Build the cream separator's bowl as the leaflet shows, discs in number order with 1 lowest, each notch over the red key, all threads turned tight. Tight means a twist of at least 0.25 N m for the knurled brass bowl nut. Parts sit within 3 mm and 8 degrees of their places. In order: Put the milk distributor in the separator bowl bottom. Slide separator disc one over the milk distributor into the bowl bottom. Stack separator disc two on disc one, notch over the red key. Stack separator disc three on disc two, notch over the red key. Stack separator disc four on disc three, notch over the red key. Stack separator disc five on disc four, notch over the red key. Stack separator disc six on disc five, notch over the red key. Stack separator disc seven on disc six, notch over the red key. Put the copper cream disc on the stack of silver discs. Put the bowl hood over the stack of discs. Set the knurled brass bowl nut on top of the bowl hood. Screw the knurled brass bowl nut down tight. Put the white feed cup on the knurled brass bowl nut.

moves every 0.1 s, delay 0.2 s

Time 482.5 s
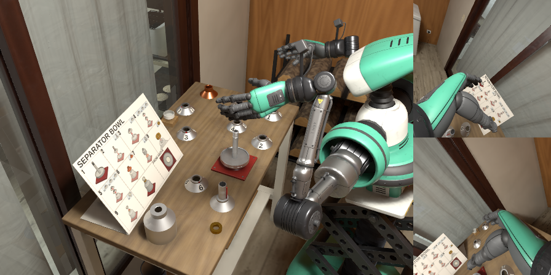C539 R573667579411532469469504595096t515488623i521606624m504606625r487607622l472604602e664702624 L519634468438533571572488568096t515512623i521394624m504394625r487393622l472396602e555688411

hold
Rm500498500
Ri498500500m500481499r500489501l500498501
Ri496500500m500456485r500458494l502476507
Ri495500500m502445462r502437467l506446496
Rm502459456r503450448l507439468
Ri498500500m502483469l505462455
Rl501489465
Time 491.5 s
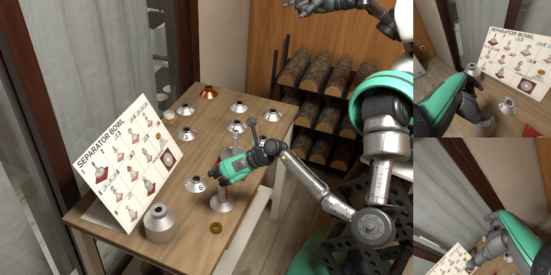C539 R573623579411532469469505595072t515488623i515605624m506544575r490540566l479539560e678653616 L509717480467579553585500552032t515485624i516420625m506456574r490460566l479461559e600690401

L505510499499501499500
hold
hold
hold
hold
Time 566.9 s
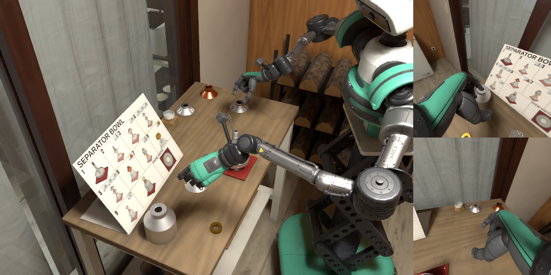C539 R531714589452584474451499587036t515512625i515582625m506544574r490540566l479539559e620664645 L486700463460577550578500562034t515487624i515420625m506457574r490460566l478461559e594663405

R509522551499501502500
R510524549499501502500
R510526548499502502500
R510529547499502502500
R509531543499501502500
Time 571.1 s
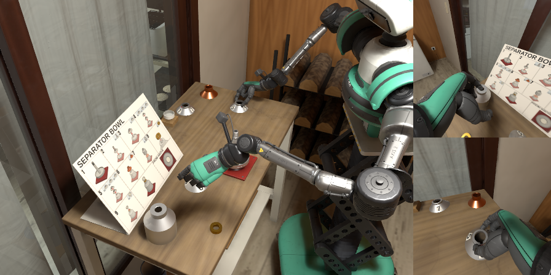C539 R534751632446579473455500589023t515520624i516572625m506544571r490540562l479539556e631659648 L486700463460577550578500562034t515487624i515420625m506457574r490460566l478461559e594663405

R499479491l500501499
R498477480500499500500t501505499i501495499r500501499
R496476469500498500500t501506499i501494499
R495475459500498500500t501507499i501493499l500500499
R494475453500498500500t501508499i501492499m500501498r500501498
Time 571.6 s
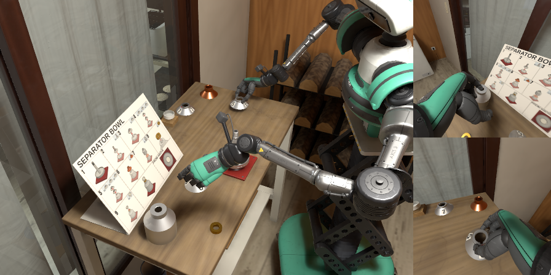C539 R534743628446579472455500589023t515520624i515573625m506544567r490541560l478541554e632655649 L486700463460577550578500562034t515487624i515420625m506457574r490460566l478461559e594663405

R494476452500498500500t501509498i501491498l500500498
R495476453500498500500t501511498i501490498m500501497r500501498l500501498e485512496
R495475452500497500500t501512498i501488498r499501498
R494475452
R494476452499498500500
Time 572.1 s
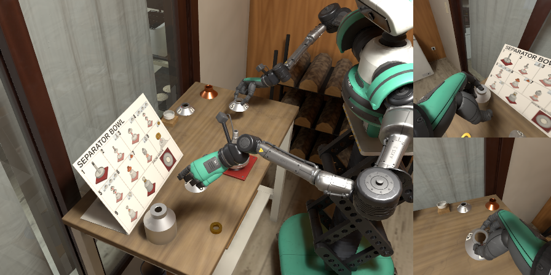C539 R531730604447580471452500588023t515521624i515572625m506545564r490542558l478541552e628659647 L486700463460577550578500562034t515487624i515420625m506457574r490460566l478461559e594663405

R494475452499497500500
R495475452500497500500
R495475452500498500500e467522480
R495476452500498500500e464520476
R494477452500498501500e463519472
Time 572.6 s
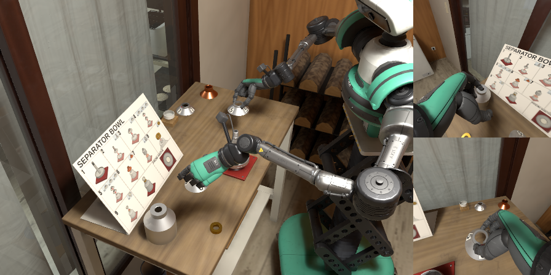C539 R529715575449580468447500585023t515521624i515572625m506545563r490543556l478542551e611673639 L486700463460577550578500562034t515487624i515420625m506457574r490460566l478461559e594663405

R494479451500497500500e462519467
R494483449e462517462
R495489448500498500500e465515458
R495498452500498501500e473512461
R496510461500497501500e483511469
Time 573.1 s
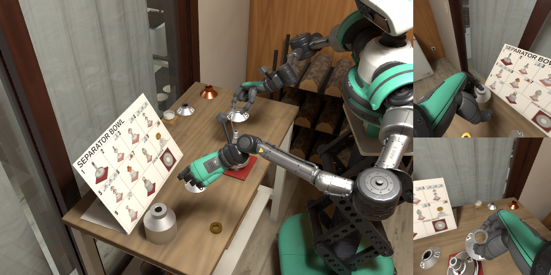C539 R526704549450580466444500583023t515521624i515572625m506545563r490543556l478542551e591683620 L486700463460577550578500562034t515487624i515420625m506457574r490460566l478461559e594663405

R497517474e492509480
R499520489499499500500t500509498i502490498m500500499
R501515498t500508499i502491499
R501507501t500507499i501493499
Rt500505499i500495499m500500502r500500501
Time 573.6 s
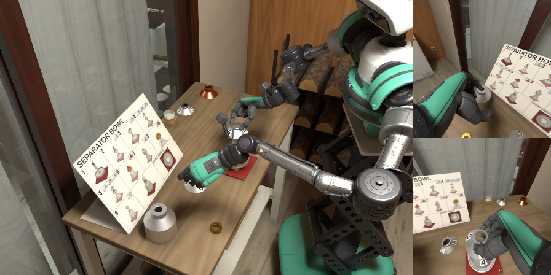C539 R524710534450579465442500581023t515521624i515572625m506545563r490543556l478542551e587687610 L486700463460577550578500562034t515487624i515420625m506457574r490460566l478461559e594663405

Rm500499503l501499501
Rm500499503r500499502l501499502
hold
hold
R500505500500501500500
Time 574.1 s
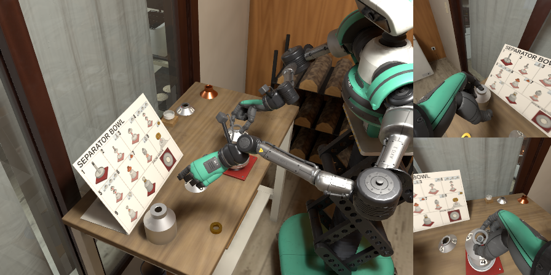C539 R524712534451579464442500581023t514520624i515572625m506544566r490542558l478541553e588688610 L486700463460577550578500562034t515487624i515420625m506457574r490460566l478461559e594663405

R499511500500502500500
R500519499500502500500
R500524499
R500521500
R500515501e501501501
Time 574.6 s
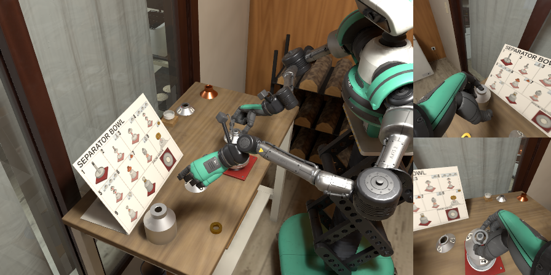C539 R524718534450579466444500583023t514520624i515572625m506544566r490542559l478541553e589689609 L486700463460577550578500562034t515487624i515420625m506457574r490460566l478461559e594663405

R501511501
R501510500
R500512500
R500514500
R501511500
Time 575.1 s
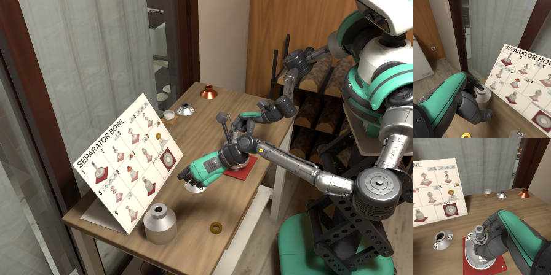C539 R524727534450579466444500583023t514520624i515572625m506544566r490542559l478541553e591692609 L486700463460577550578500562034t515487624i515420625m506457574r490460566l478461559e594663405

R501508500
R500504500
hold
hold
Rt501504500i500496499m500500501r500500501 L501505509500502500500t500502500i500498500
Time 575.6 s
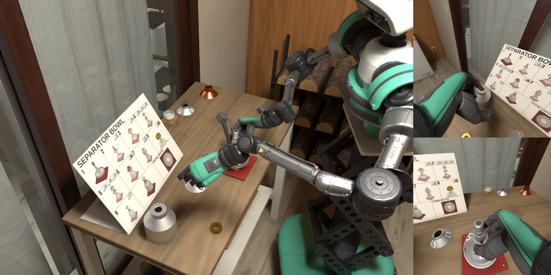C539 R524731534450579465444500583023t514520624i515572625m506544566r490542559l478541553e592693609 L486700463460577550578500562034t515487624i515420625m506457574r490460566l478461559e594663405

Rt500501500i500499500r500500501 L501511520500506500500
Rt500499500i500501500m500500499r500500499 L501520531500510500500
R501498501t500499500i500501500m500500499r500500499 L502528538500512500500
R505491504t500498500i500502500 L502535540500514500500e487514515
R511482508t500497500i500503500 L502539540500515501500e487514516
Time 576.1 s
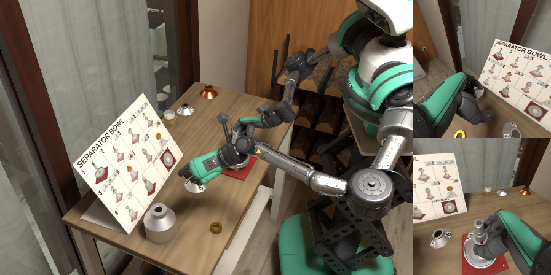C539 R524731534450579465444500583025t514519624i515573625m506544566r490542559l478541553e592693609 L486706473466577554584500554036t515489624i515418625m506457574r490460566l478461559e592666407

R517470513t500494500i500506500m500500503r500500502l500500502 L502541537500515501500
R521461518t500496500m500499506r500498503l500500503e505486521 L502544533500515500500
R518456523t501498500m500500506r500498504e504481524 L501544529500514500500
R508455527m500500505r500498503e505479525 L501542524500513500500
R490462530r500500502l500500502e505479524 L501535517500510500500
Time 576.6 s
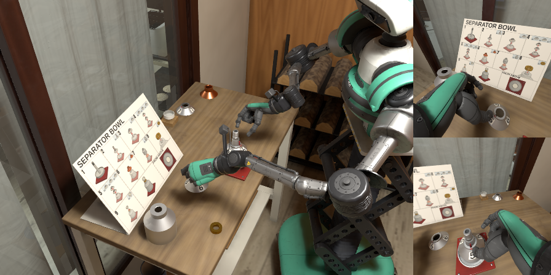C539 R532716540450579465443500582033t514514624i515579625m506543570r490540561l478541555e593689616 L488728493482577561596500529036t515489624i515418625m506457574r490460566l478461559e585674416

R473469534500500501500m500500502r500500502e506477523 L499522511500506501500
R470477540r500500502e512476526 L499511505
R475481546499500501500r500500502l500499501 L500503501500501500500
R483485551
R488488554499500501500r500501501
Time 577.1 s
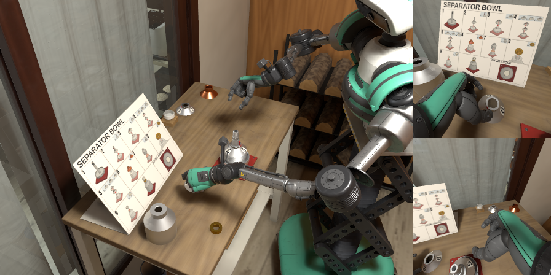C539 R523699559449579465443500582033t515514624i515580625m506544574r490539565l478541558e597677629 L488741500489577563599500516037t515489624i515418625m506457574r490460566l478461559e581678424

R492492556l501499501
R495496556500500501500
R499504553500500501500
R501510548
R503511537499500501500
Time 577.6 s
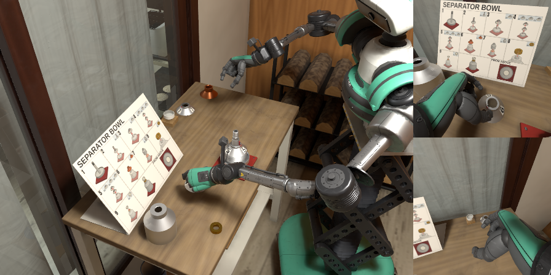C539 R518695588448577464443500582033t515514624i515580625m506544574r490540566l479539559e615663644 L488741500490577564599500516037t515489624i515418625m506457574r490460566l478461559e581678424

R503509524 L500500500
R502506511
R501502503
hold
hold
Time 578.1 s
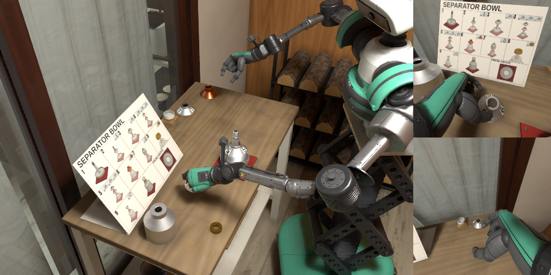C539 R519700602447577463443500582033t515514624i515580625m506544574r490540566l479539559e627653648 L488741500490577564599500516037t515489624i515418625m506457574r490460566l478461559e581678424

hold
L500506507t500498500i500501500
L499512513t500494500i500506500m500500499r500500499
L499516517t500498500i500502500m499500500r500500501
L499516516t500497500i500503500m499500500r500500501
L500515510t499500500i499500500m500500501
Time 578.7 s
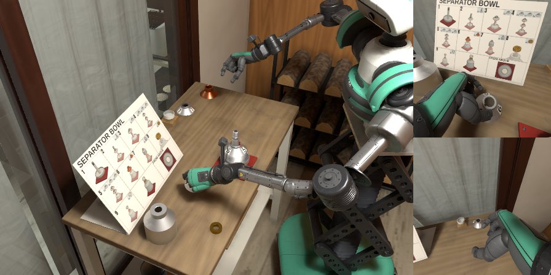C539 R519700602447577463443500582033t515514624i515580625m506544574r490540566l479539559e627653648 L488744504490576564599500516032t515486625i515421625m506456574r490459565l478461559e580680426

L500512504499500500500
L500507501
L500502500
hold
Lt501500500
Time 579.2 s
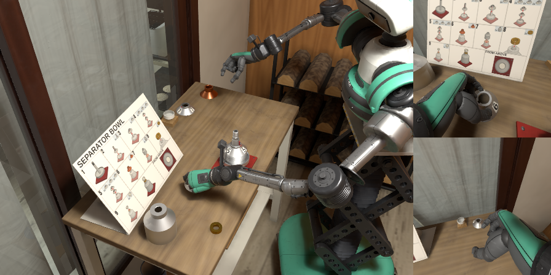C539 R519700602447577463443500582033t515514624i515580625m506544574r490540566l479539559e627653648 L487751508490577563599500516031t514485625i515422625m506457575r490460566l478461559e579684432

Lt501497500i501503500
Lt500495500i500505500
Lt500495500i500505500
Lt500499500i500501500
Lt500495499i501505499m500500499r500500499
Lt500493499i501507499m500500497r500500497l501500498
Lt500492499i500508499
L500500500m500500497r500500497l501500497
L500499500t500493499m500500497r500500497
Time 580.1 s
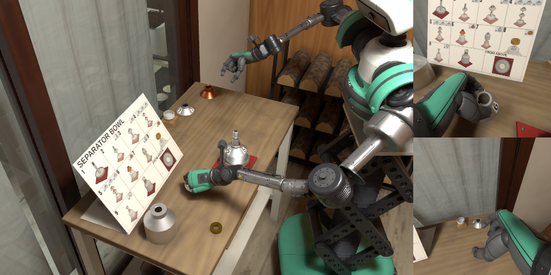C539 R519700602447577463443500582033t515514624i515580625m506544574r490540566l479539559e627653648 L487751508490577563599500516025t515481624i515426625m506456573r490460565l479461558e579684432

L500499500i501506499m500500497l500499498
L500497500m500500497r500499498
L500489500t500492499i501508499m500500497r500499498l500499498
L502480501501499500500t501491499i501509499m500500497r500499498
L508471506501496500500r500499497l500499498
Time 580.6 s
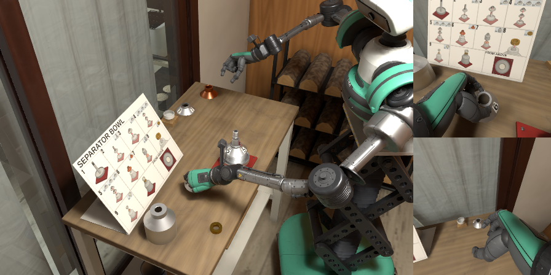C539 R519700602447577463443500582033t515514624i515580625m506544574r490540566l479539559e627653648 L487750508490577563599500516023t515480624i515427625m506456568r490459561l479460555e579684432

L514465510500493500500t501492499m500499498l500499498e507498488
L519459514500491500500t501491498i501509498m500499498r500499498
L523454516500489500500t501489498i501510498m500499498r499499498l500499498
L526452518500487500500i501511498
L526452518500487500500m500500499
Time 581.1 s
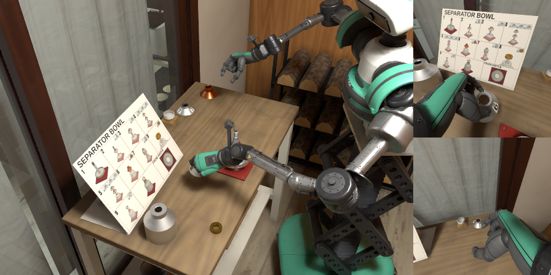C539 R519700602447577463443500582033t515514624i515580625m506544574r490540566l479539559e627653648 L494732512483577562596500527023t515479624i515427625m506455564r490458557l478459552e582683426

L528454520500487500500e492499508
L531457522500487500500e488500515
L536466527500487500500e488506524
L540478529500487499500e489511532
L539496528500487499500e492515535
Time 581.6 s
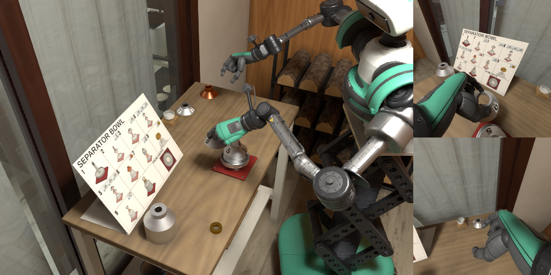C539 R519700602447577463443500582033t515514624i515580625m506544574r490540566l479539559e627654648 L509708522468577556587500550023t515479624i515427625m506455563r490457556l478458551e581684429

L533512523500488500500e497517533
L520519515500491500500e502514523
L508519506500494500500
L502513501t500492499i500507499
Lt500496499i500504499m500500501l501501501
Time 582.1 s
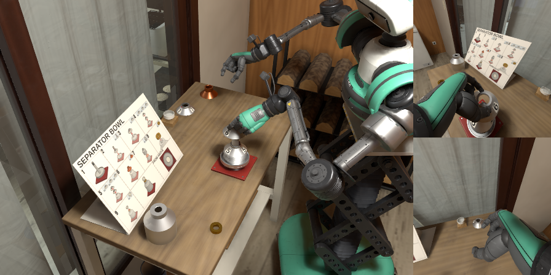C539 R519700602447577463443500582033t515514624i515580625m506544574r490540566l479539559e627653648 L524710532457577548575500567023t515479624i515427625m506455563r489457556l478458551e578691444

Lm500500502r500500501l501501502
Lm500500503r500501502
Ll500501502
hold
hold
L501507501499501500500
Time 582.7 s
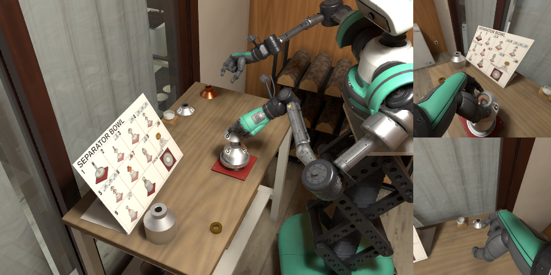C539 R519700602447577463443500582033t515514624i515580625m506544574r490540566l479539559e627653648 L524712532457577547574500568024t515480624i515427625m506455566r490458558l478459553e579692445

L502516502499502500500
L502523502
L501524500
L500520500e503503498
L500514500
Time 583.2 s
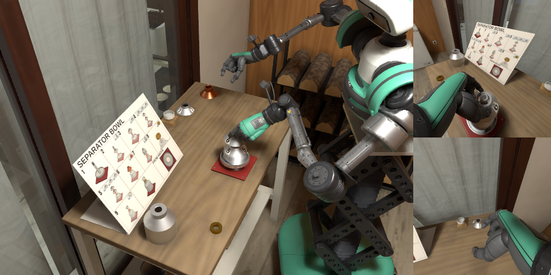C539 R519700602447577463443500582033t515514624i515580625m506544574r490540566l479539559e627653648 L524719533458577548575500566024t515480624i515427625m506455566r490458558l478460553e581694445

L500511500
L501511500
L501510500
L500508499
L500505499
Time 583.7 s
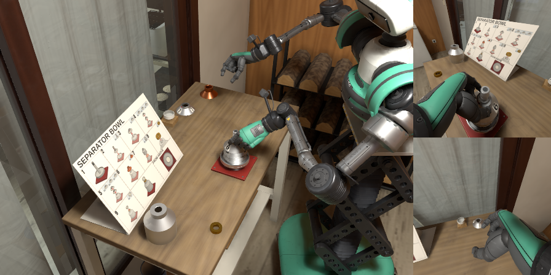C539 R519700602447577463443500582033t515514624i515580625m506544574r490540566l479539559e627653648 L524727533458577548575500566024t515480624i515427625m506455566r490458558l478460553e582696445

hold
hold
R492503505500503500500t500498500i500503500 Lt500497500i501502500
R483508510500506500500 Lt499500500i500501500
R474514516500510501500t500498500e479518493 Lt500501500i500499500
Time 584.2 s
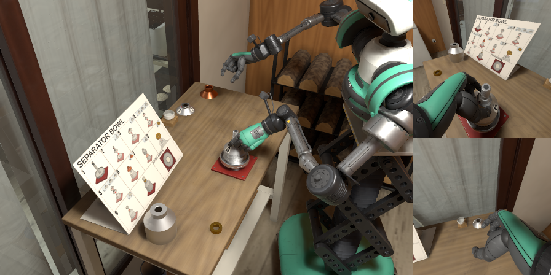C539 R518700602447577464443500582033t515514624i515580625m506544574r490540566l479539559e627653648 L524729533458577548575500566024t515480624i515427625m506455566r490458558l478460553e583696444

R467520520500513501500 L500499500t500502500i500498500
R464525522500515501500 L503493496t500502500i500497500
R464529522500515501500 L507485490t500503500i500497500
R465532521500516501500 L509474482t500504500i500496500m500501503r500500502l500500502e499491483
R467534520501516501500 L508467476t500504500m500501505r500500503e499487477
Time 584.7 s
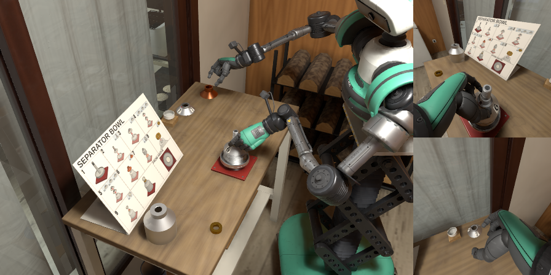C539 R502710612440576475462500593036t515512624i515583625m506544574r490540566l479539559e616664644 L525727532458577547575500566028t515482624i515424625m506455566r490458558l478460553e583696444

R469537518501516501500 L499466469i500497500m500500506r500500504e501484472
R471539517500516501500 L489468464m500500505r500500503l501500502e503481469
R475541515500515501500 L483471461e505479467
R479539513501514501500 L481473459r500500502e508478467
R485530509501511501500 L481475458500499500500l500500502e511476467
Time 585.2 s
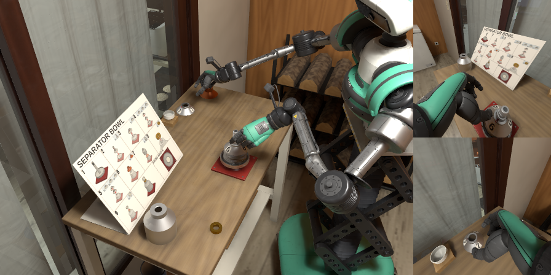C539 R483732624434575494492501600036t515512624i515583625m506544574r490540566l479539559e597681626 L524709514458577548575500566033t515487624i515420625m506456574r490458563l478460557e585687427

R490520505501507501500 L481478457r500500502e513475468
R496509503500504501500 L480482456r500501501
L480487456r500501501l501501501
R500499501 L480493457501500500500
L482500460
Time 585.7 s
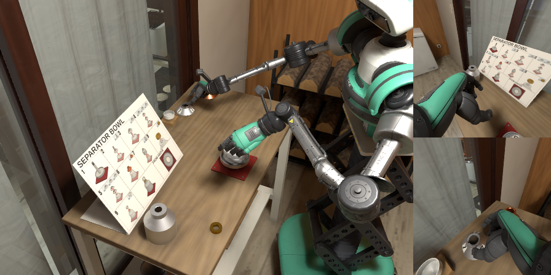C539 R478741627433574502504500600036t515512624i515583625m506544574r490540566l479539559e590684617 L514699493457577547575501567034t515487624i515420625m506456574r490459565l478460558e590676413

L487504469l500500501
L492504479
L496502490
hold
hold
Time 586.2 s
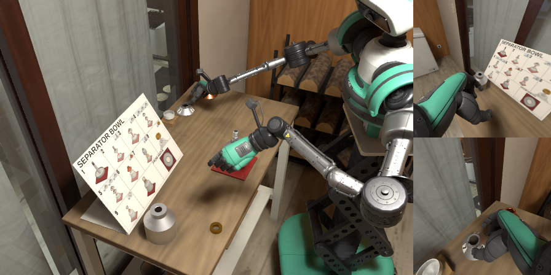C539 R478741627433574503504500600036t515512624i515583625m506544574r490540566l479539559e590684617 L507699477457577548575500567034t515487624i515420625m506456574r490460566l478461560e599668404

hold
L500500500
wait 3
R494506501t500501500i500499500
R488512501t501506500i501495500m500500499r500500499
R486516500t500503500i500498500m500500501r500499500
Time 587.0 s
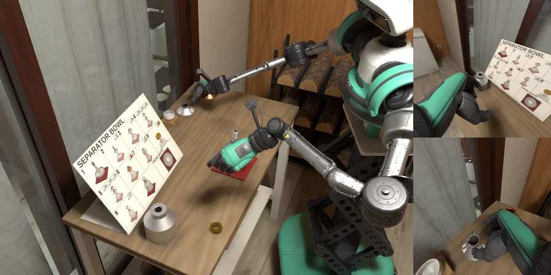C539 R478741627433574503504500600036t515512624i515583625m506544574r490540566l479539559e590684617 L507700477457577548575500567034t515487624i515420625m506456574r490460566l478461560e600668404

R487517500t500503500i500498500m500500501r500499500
R492515500t500499500r500500501
R498512500r500501500
R500506500
R500502500
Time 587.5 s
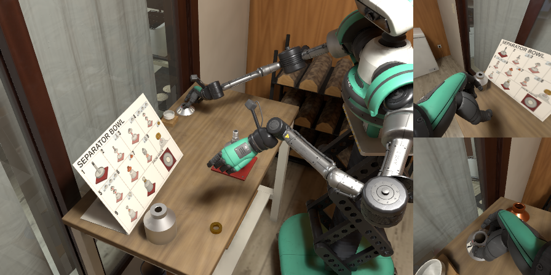C539 R472749627433574502504500600031t515515624i515579625m506544575r490540566l479539559e583685606 L507700477457577548575500567034t515487624i515420625m506456574r490460566l478461560e600668404

R500500500
hold
Rt500503500i500497500
Rt500505500i500495500
Ri500495500
Rt499500500i500499500
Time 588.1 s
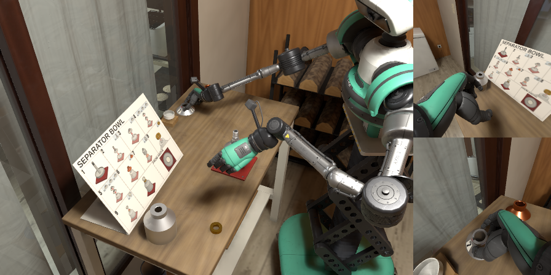C539 R472751627433574502504500600031t515515624i515579625m506544575r490540566l479539559e582686604 L507700477457577548575500567034t515487624i515420625m506456574r490460566l478461560e600668404

Rt500504499i501496499m500500499
Rt500507499i501493499m500500497r500500497l500500498
hold
R500499500t500507499i500494499m500500497r500500497l501500497
R500499500i500494499m500500497r500500497
R500498500t500507499m500500497l500501498
R500496500t500508499i500492499m500500497r500501498l500501498
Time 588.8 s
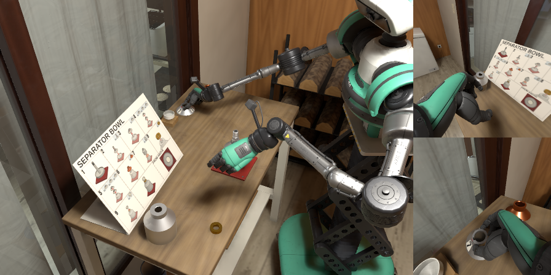C539 R472751627433574502504500600024t516520624i515573625m506544571r490540563l479539557e582686604 L507700477457577548575500567034t515487624i515420625m506456574r490460566l478461560e600668404

R501490500500499500500t501509499i501491499m500500497r500501498l500501498
R502482498500498500500t501510499i501490499m500500497r500501497l500501498
R505479491500494500500m500500497l500501498e512495524
R509480483500490500500t500506499i500494499m500501498r500501498l500501498
R514482477500485500500t500505499i501495499l500500499
